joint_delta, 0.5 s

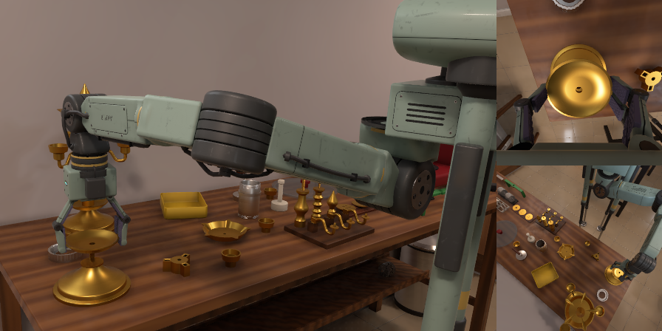R joints -74 108 95 92 72 85 10, 709 248 95, 0 0 -100, -46 -89 0, 95. Torso joints 597. Base. Camera 42 813 467, 49 -84 -24, -85 -52 6

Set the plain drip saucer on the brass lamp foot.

R499498504498503498495485 B500500500
